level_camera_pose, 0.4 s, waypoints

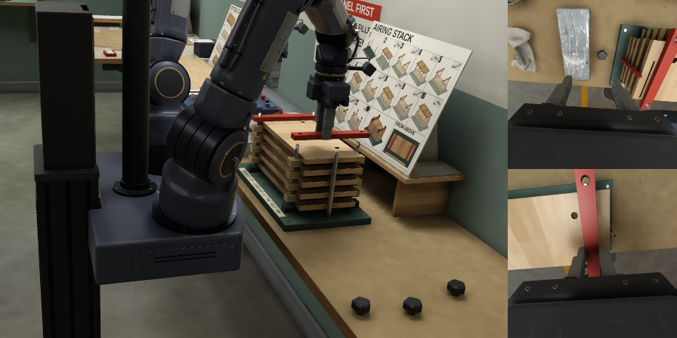R 184 400 1292, 0 100 0, 33 0 -95, 21. L 73 379 1671, 0 100 0, 32 0 -95, 66. Base. Camera 606, 3 36 93, 100 -8 0
R546600573500600500533500405021 L518595668500600500532500405066 B500500500

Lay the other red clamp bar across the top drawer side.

R546605573500600500533500405000
